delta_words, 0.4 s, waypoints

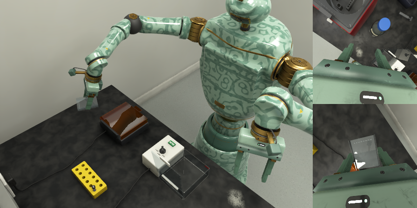R -306 805 880, -32 94 -10, -30 0 95, 72. L 264 645 410, -12 94 -32, -94 0 34, 65. Camera 922, 0 68 73, 100 0 0

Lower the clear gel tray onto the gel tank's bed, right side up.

R right 121 down 1 near 91 ccw 8 close 3 L right 0
